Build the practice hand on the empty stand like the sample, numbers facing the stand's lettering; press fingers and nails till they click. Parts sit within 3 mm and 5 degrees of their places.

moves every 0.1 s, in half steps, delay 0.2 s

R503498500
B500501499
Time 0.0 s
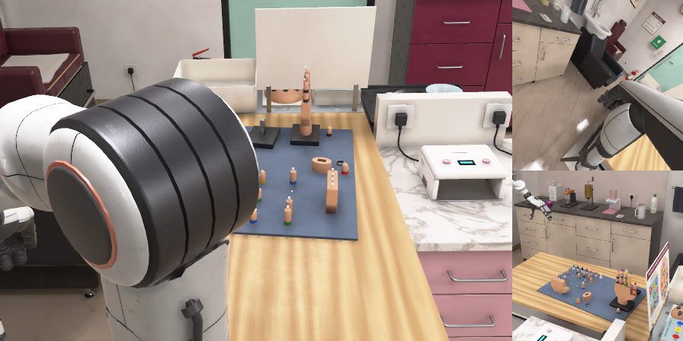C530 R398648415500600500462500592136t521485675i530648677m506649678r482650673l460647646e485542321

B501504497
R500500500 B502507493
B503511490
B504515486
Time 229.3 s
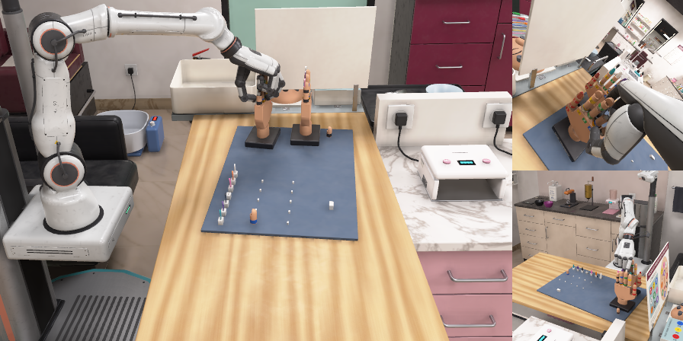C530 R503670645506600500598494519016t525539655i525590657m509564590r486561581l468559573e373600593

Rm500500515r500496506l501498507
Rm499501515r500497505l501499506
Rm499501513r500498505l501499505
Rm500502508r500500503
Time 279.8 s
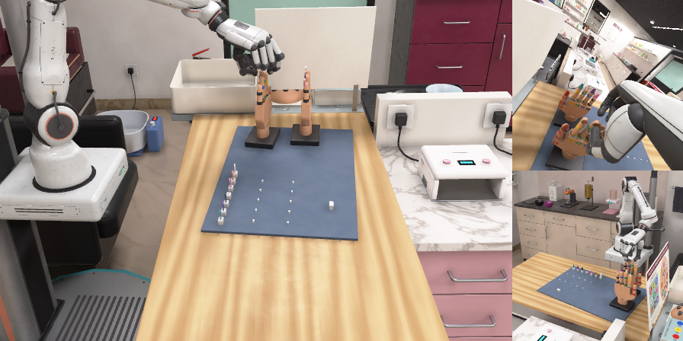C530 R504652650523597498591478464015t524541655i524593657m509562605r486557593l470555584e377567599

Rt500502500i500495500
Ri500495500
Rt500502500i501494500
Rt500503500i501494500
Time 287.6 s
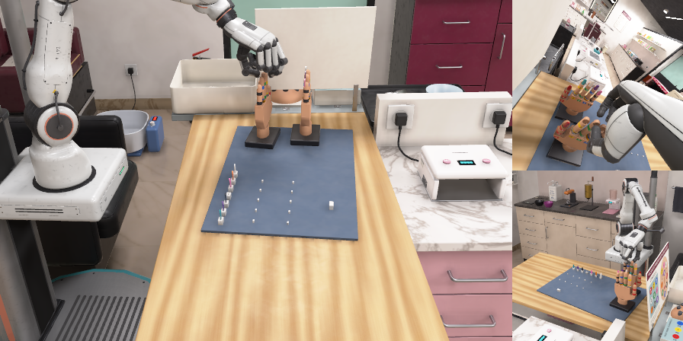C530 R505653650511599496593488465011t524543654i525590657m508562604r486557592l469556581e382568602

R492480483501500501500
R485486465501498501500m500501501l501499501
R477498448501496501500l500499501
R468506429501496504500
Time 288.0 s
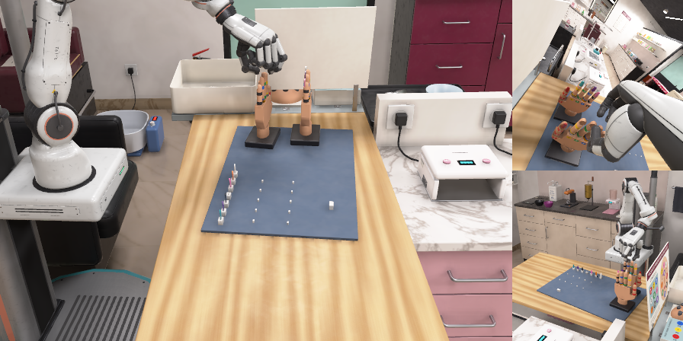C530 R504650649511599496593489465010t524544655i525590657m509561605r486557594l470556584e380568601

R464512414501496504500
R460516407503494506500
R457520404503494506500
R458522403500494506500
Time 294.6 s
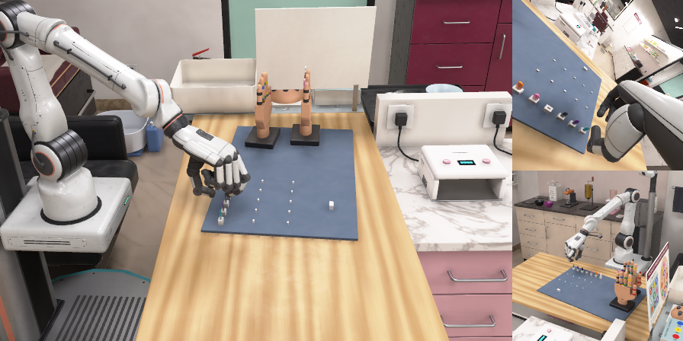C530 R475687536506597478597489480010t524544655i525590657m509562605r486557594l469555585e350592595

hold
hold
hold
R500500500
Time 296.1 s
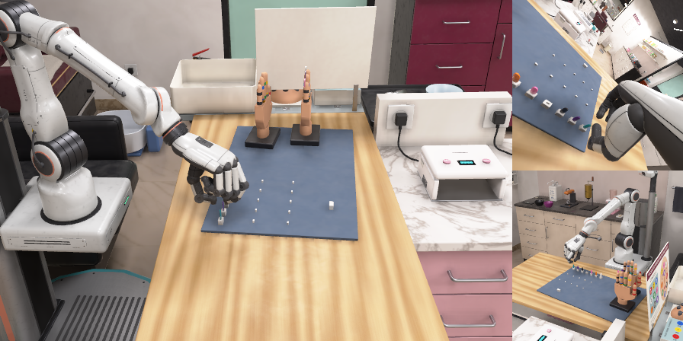C530 R475690534507597476597488480002t525549653i526584656m509561603r486558592l470556583e351592595

Rt500502500i500497499m500500501r499500500
R500500500t500499501i500501501r500500501
hold
R500502500
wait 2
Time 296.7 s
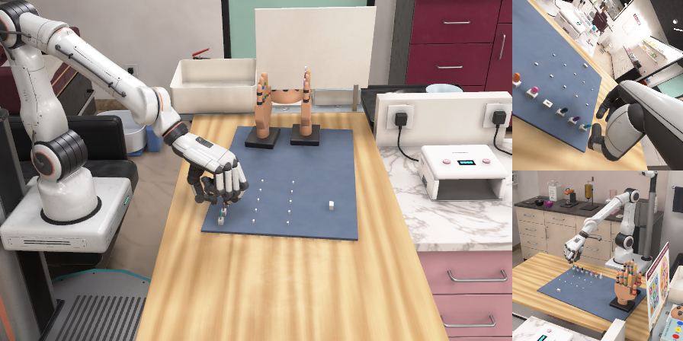C530 R475690534507597476597488480003t524549654i525585657m509562605r486557594l469556584e351592595

R500506500
R499518499
R499524499
R500522500
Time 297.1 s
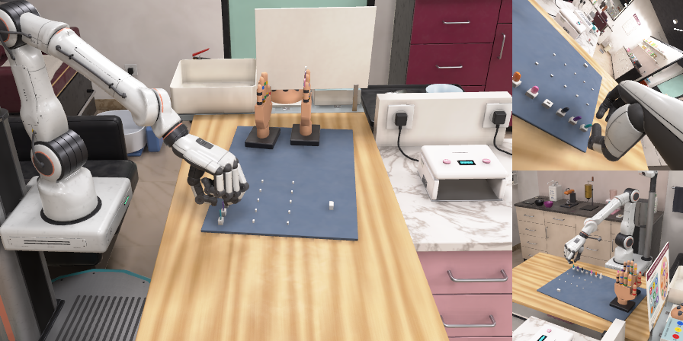C530 R475691534507597476597488480003t524549654i525585657m509562605r486557594l469556584e352592594

R500518500
R500514500
hold
R499502501
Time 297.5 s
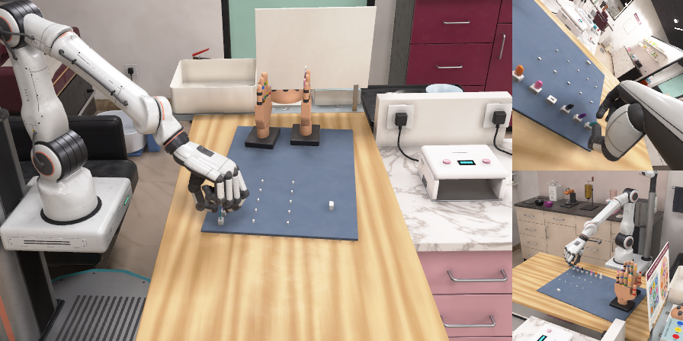C530 R475696534507597476597488480003t524549654i525585657m509562605r486557594l469556584e354592593

hold
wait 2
Rt500505500i500495500
hold
Ri501494500
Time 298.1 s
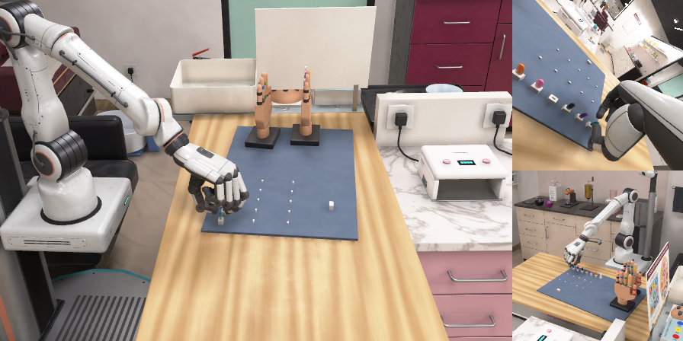C530 R475697534507597476597488480003t524549654i525585657m509562605r486557594l469556584e354592593

Rt500503500i501494499
Rt500503500i501494499
Rt500503500i500495500
R500494500t500499500i499500500
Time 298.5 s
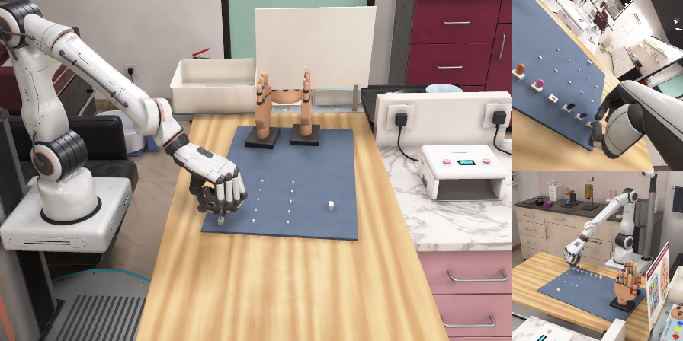C530 R475697534507597476597488480000t524554655i526578657m509562605r486557594l469556584e354592593

R500486500t501503498i501497498m500500499r500500498l501500499
R500472503t501508496i501493495m500500495r500500496l501501496
R502458511t501510495i502490494r500500496
R507446529m500500495r500500496l501501496
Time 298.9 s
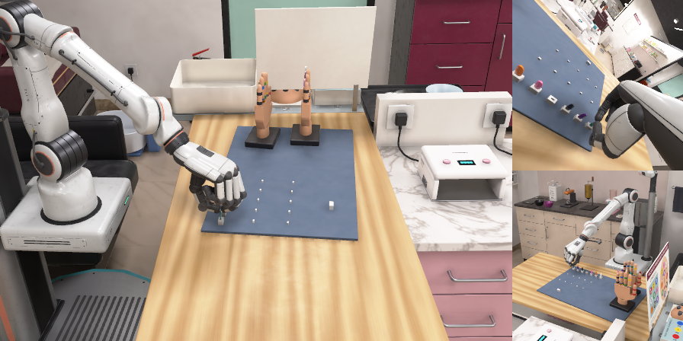C530 R475695534507597476597488480000t524555655i526576657m509562605r486557593l470556584e354592593

R512438549t501510495i502490495m500500496r500500496l501501497
R515436567500502500500m500500496r500500496l501501497
R517436579m500500496r499501496l500501497
R519440587501502501500m500500496r499501496l500500497
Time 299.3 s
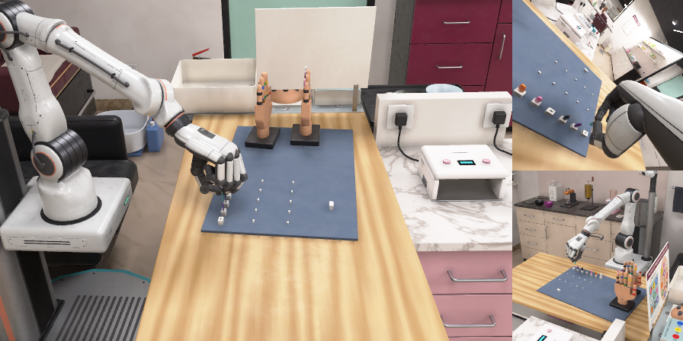C530 R477685540507597476597488481000t525556654i527575656m509562598r486557587l470557579e348593595

R522444590501502501500m500500496r500501496l500501497
R522450590501502501500m500501496r500501497l500501497
R522452593501502501500
R520454595503502500500m500502498r499502498
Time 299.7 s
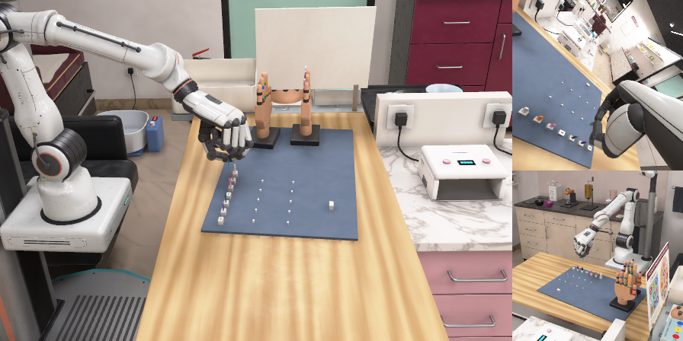C530 R481671559507597476597488479000t525556654i527575656m509562593r486558582l470558575e342594592

R522456596503502500500
R523458598
R523460595501502501500
R523460598
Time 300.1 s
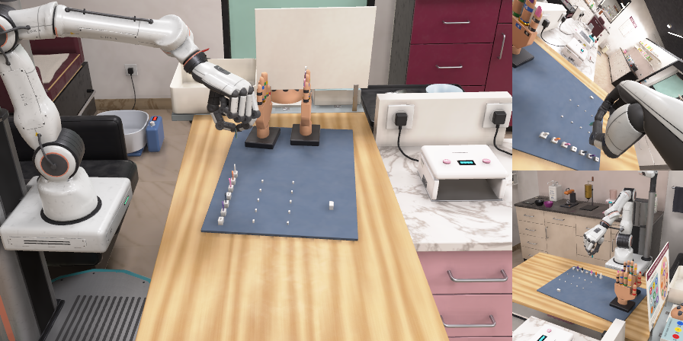C530 R486661580507597476596487477000t525556654i527575656m509564589r486560580l469559573e346593587

R523462598503502503500
R523464598
R523466598501502501500
R522466599
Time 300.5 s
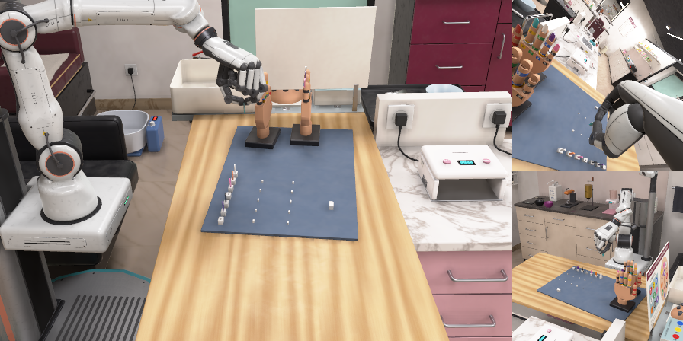C530 R491652601506597475596488475000t525556654i527575656m509564589r486560580l469559573e356592586

R522468599503502500500
R524470599
R524474599
R522478596500502500500
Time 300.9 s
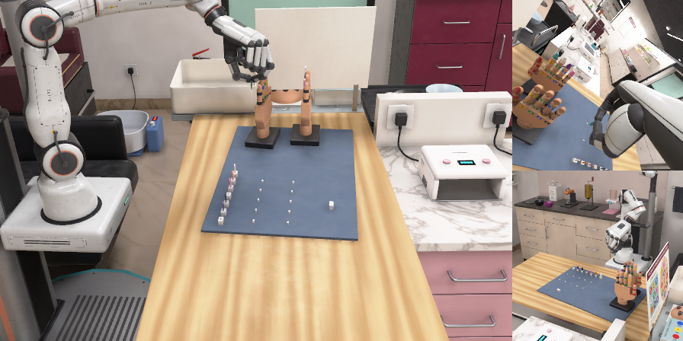C530 R497645623505597476596488473000t525556654i527575656m509564589r486560580l469559573e369592592

R521484592
R518494580
R515504565
R511510542503500500500
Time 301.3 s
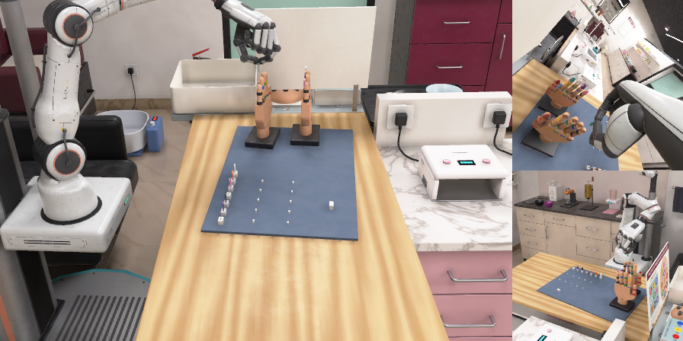C530 R502640645505597475595488471000t525556654i527575656m509564589r486560580l469559573e383595604

R506514522
R500512506
hold
R499498499
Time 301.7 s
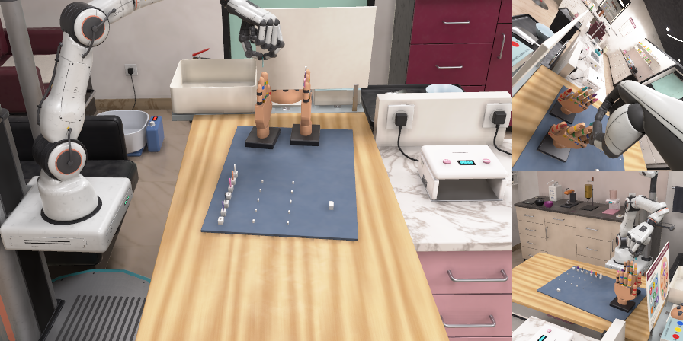C530 R505642655504597476595489471000t525556654i527575656m509564589r486560580l469559573e389598610

R500498497
hold
hold
hold
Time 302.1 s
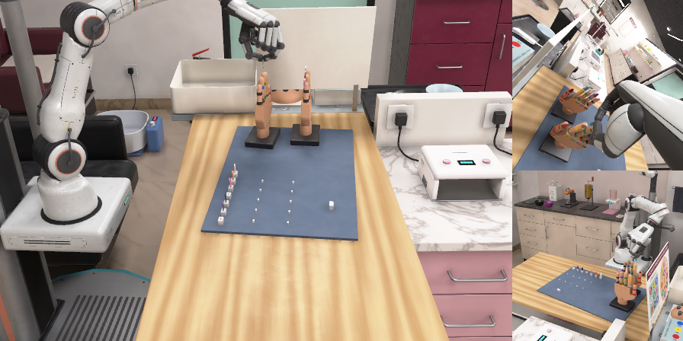C530 R505643656504597476595489471000t525556654i527575656m509564589r486560580l469559573e389598610

hold
hold
hold
R497498497
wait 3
R496506501500502500500
R493514504
R494516503
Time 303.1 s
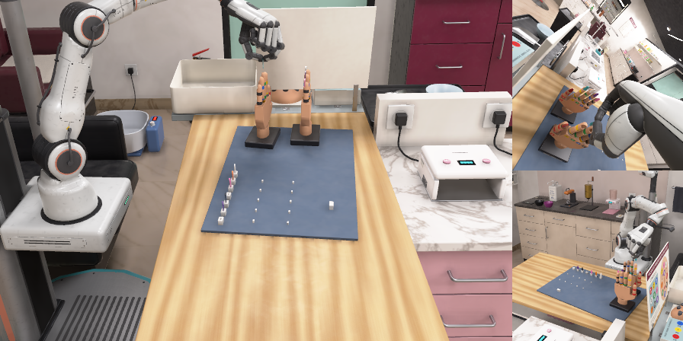C530 R505643655504597476595489471000t525556654i527575656m509564589r486560580l469559573e389598610

R497512500
R499512499
R500512497
R500508497
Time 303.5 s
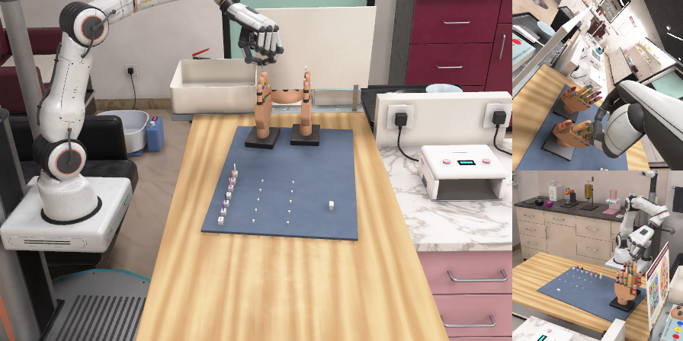C530 R504647656504597476595489471000t525556654i527575656m509564589r486560580l469559573e388598610

R502508496
R500506497
R499506499
R499506499
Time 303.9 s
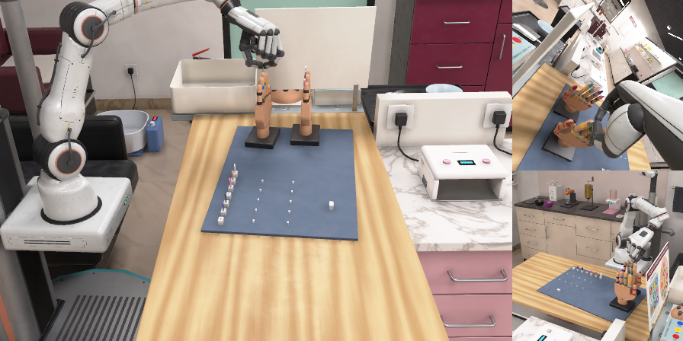C530 R505649656504597476595489471000t525556654i527575656m509564589r486560580l469559573e388598610

R499506499
hold
R497500497
hold
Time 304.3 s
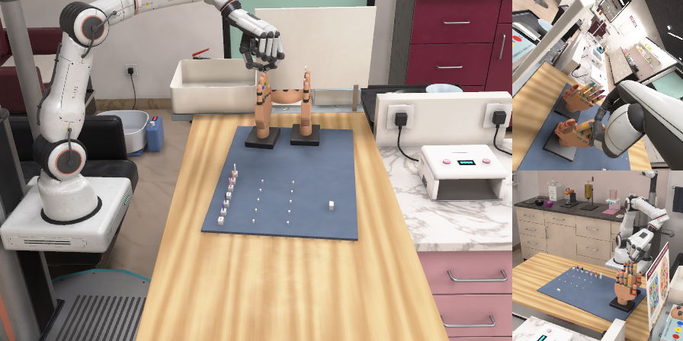C530 R505651656504597476595489471000t525556654i527575656m509564589r486560580l469559573e389598610

hold
R499498499t501508497i501493496r500501499
Rt500503499i500497499
Rt500499500i500501500r500499500
Rt500498500r500499500
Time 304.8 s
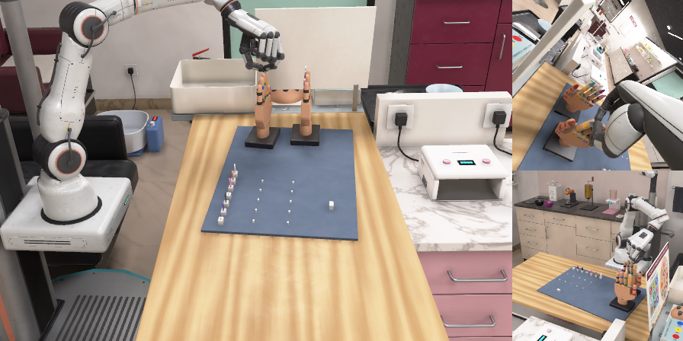C530 R505651656504597476595489471000t525556654i527575656m509564589r486560580l469559573e388598610

Rt500498500i500502500
Rt500498500i500502500
Rt500494500i499507500m500499502r500500502l500499502
Rt500495500i499507500m500499508r500497504l500498505
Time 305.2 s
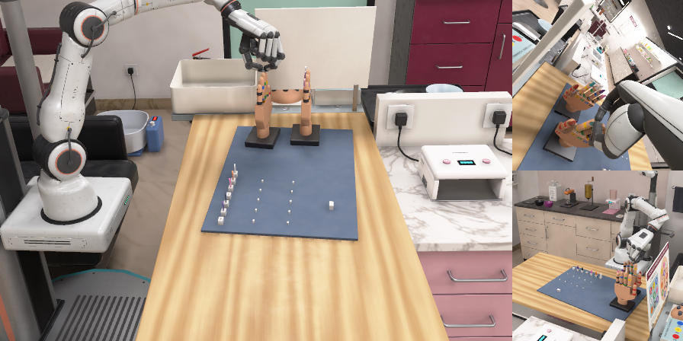C530 R505651656504597476595489471000t524554654i526576657m509564589r486559580l469559573e388598610

Rt500497500m500497510r500498508l500499504
Rm499499510r500499506l502497505
Ri500501500m499498505r500500504l502497505
Rm500500503r500500503l501498504
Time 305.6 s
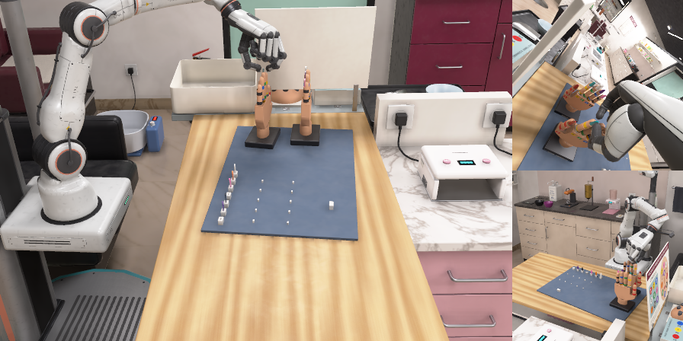C530 R505651656504597476595489471003t524549654i525584657m510562597r486557585l469557577e388598610

R499496499m500501503r500500503
R499490499m500501503r500500503l500500502
R499486499501500501500r500500503
R500482497504500502500l500501502
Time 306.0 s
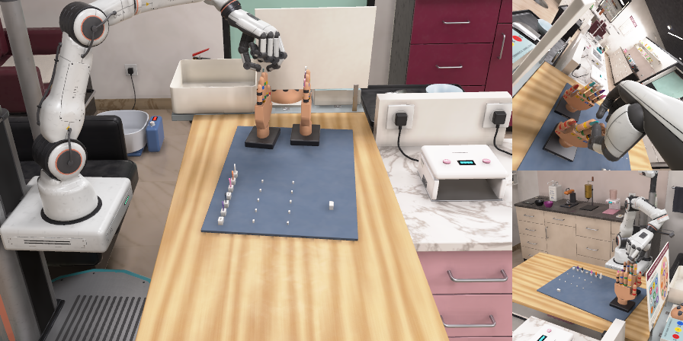C530 R505651656504597476595489471003t524548655i525585657m509561603r486557590l470554582e389598610

R505484493510498502500
R512490489518494502500
R519494488527492503500
R520496490528492504500
